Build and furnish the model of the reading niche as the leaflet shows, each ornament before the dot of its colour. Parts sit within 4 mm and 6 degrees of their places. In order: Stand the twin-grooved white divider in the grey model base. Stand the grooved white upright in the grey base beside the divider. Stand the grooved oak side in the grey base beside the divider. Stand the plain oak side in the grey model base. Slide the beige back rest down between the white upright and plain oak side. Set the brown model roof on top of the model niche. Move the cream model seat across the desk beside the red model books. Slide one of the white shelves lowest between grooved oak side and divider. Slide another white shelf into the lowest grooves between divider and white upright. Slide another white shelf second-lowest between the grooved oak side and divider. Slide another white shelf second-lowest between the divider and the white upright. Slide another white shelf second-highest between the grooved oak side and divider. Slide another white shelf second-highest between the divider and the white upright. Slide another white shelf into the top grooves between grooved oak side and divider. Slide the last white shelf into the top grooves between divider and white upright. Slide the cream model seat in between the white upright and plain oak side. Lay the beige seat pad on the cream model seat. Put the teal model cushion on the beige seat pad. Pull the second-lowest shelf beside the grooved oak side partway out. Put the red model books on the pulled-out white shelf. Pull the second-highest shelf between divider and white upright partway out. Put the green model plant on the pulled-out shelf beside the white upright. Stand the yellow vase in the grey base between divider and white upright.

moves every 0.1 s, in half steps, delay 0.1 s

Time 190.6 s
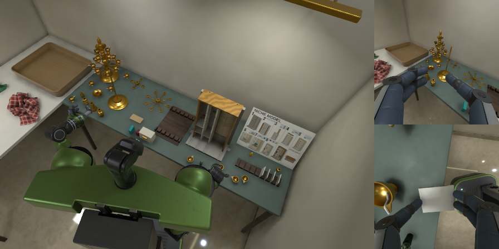C556 R558865390501600500472500404059t500463646i512539646m488540646e502818304 L366764448489534593599500512033t500526645i512475647m488475646e386816357

R456504522
R466504517
R478504510
R485502505
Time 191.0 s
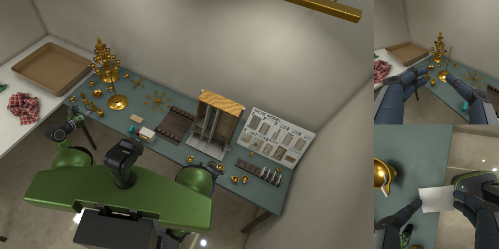C556 R552865394501600500472501404059t500463646i512540646m488540646e503817303 L366764448489534593599500512033t500526645i512475647m488475646e386816357

hold
hold
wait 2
Rt500501500i500499500
Rt500501500i500500501m500500501
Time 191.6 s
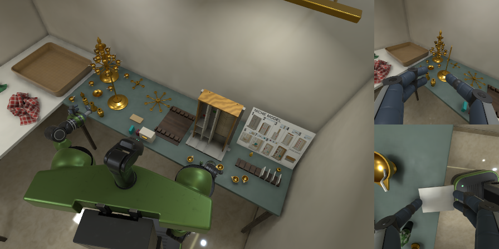C556 R551865394500600500472500404062t500462646i512541647m488541647e503817302 L366764448489534593599500512033t500526645i512475647m488475646e386816357

Rt500498500i500502500m500502500
Rt500497500i500503500m500503500
Rt500495500i500504500m500504500
Rt500489500i500508500m500508500
Rt500488500i500506500m500505500
Rt500488500i500503500
hold
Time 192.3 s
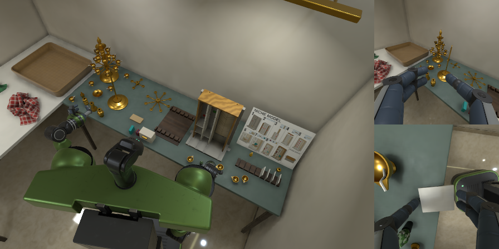C556 R551865394500600501472501404075t500454646i512547647m488547647e503817302 L366764448489534593599500512033t500526645i512475647m488475646e386816357

hold
R499494497
R499478497
R499464494t500502500
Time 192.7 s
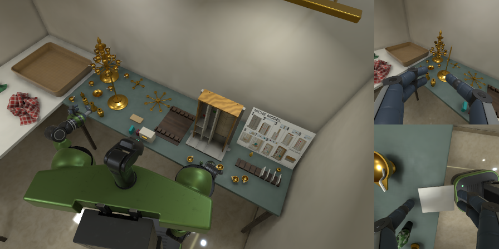C556 R551865394500600500472500404083t500447646i512547647m488547647e503817302 L366764448489534593599500512033t500526645i512475647m488475646e386816357

R499454494t500504500
R499458494
R499468497t500503500
R499482497
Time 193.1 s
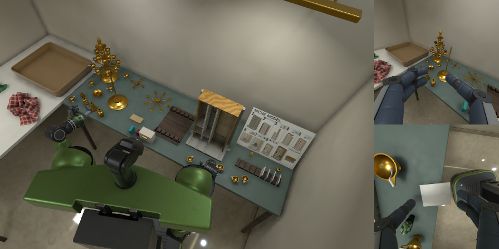C556 R550858393500600500472500404080t500451646i512547647m488547647e503817303 L366764448489534593599500512033t500526645i512475647m488475646e386816357

R501490498
hold
hold
R501498498
